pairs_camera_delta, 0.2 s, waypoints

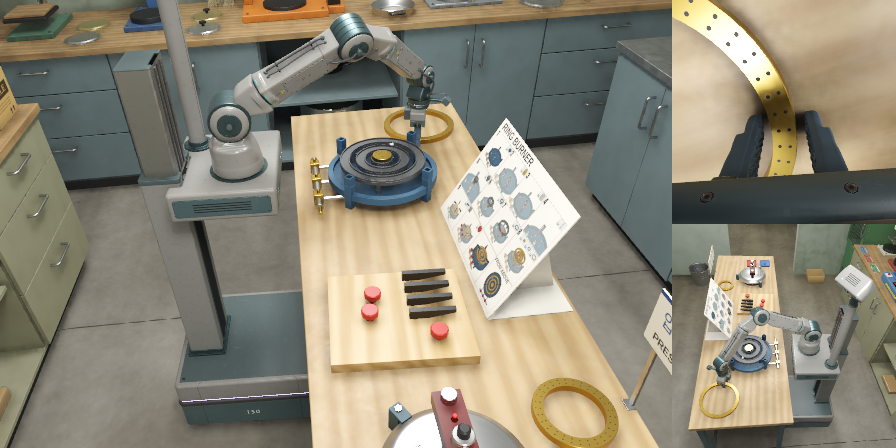R 270 -280 1854, 5 80 60, -17 60 -78, 34. Base. Camera 922, -5 -80 -60

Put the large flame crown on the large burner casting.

position x=-1 y=+0 z=+0 grip=-34 | base forward=+0 left=+0 turn_left=+0.0
